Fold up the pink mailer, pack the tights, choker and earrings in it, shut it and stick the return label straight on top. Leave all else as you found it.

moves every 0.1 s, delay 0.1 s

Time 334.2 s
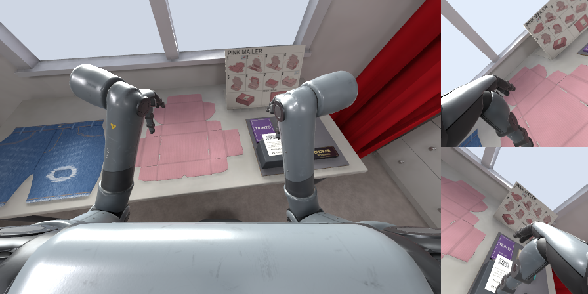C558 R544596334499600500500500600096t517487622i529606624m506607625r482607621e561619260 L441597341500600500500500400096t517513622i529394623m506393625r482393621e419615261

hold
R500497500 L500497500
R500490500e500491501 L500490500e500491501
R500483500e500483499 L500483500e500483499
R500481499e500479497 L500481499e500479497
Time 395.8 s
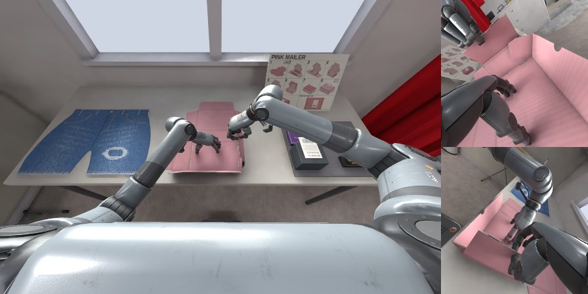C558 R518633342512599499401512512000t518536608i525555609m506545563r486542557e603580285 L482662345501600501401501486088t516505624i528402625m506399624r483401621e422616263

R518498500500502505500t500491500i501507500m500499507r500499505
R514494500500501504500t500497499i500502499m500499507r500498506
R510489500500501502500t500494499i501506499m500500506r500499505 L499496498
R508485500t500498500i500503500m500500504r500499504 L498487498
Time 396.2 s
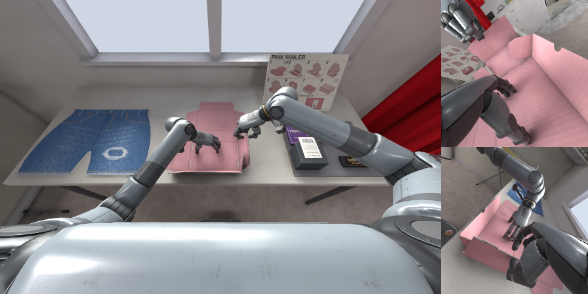C558 R525631342505600499401505515007t517529608i525561609m506544571r487541562e609578278 L482662344501600500401501486087t516504624i528402625m506399624r483401621e422616263

R513485499500501501500t500493501i501508500m500500503r500500503 L494469502t500501500i500499500m500501500
R521488499500501502500t500493500i501508500 L488456505500500498500
R530498498501502503500 L472462511500500496500
R534507499501503504500r500500501 L456474517500499495500
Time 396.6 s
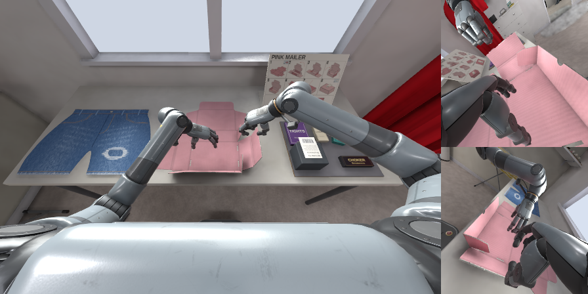C558 R533625342503600499401503517019t517522608i526570609m506544574r487540566e613574274 L478648346503600501401503486088t516505624i528401625m506400624r483401621e419614264

R521507499 L449482520500499494500
R506503500 L448484521500499493500e487489509
L454487519500499494500
L464490514500499496500
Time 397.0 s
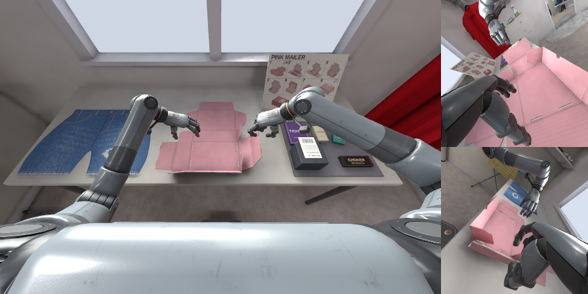C558 R540628342500600500402500519021t517520607i526572609m506544575r487540567e617572268 L456640354512599501402512485088t516505624i528401625m506400624r483401621e412610267

L479494508
hold
L500500500500500500500
hold
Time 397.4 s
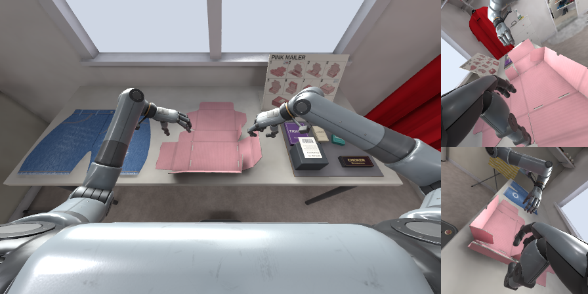C558 R540628342500600500402500519021t517520607i526572609m506544575r487540567e617572268 L449638357514599501402514484088t516505624i528401625m506400624r483401621e409607269

hold
hold
R500499499
hold
R501499499
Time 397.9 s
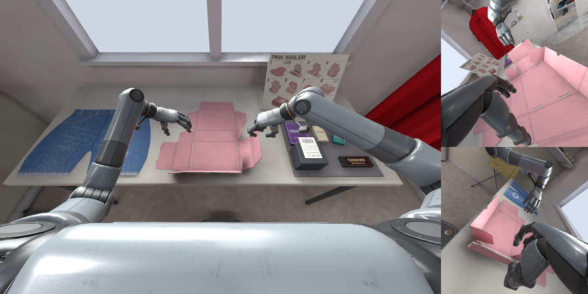C558 R540627341500600500402500519021t517520607i526572609m506544575r487540567e617572268 L449638357515599501402515484088t516505624i528401625m506400624r483401621e409607269

hold
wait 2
Rt500499503i500503504m500500503
Rt499492510i501512512m500503518r500499509
Rt499480515i502524515m500523540r500508534
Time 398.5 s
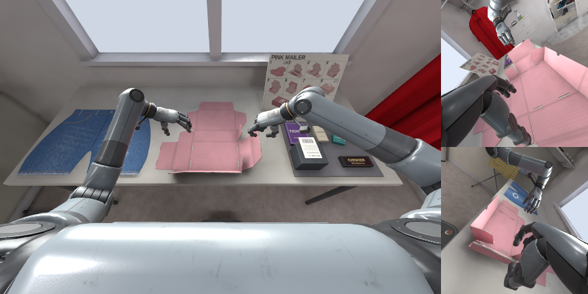C558 R540627341500600500402500519022t517520608i526573610m506543575r487540567e617572268 L449638357515599501402515484088t516505624i528401625m506400624r483401621e409607269

Rt500472511i502525510m500545543r498533551
Rt501476504i502519502m500553530r496559542
Rm500541510r496553520
Rt500495499i500504499m500522501r497533502
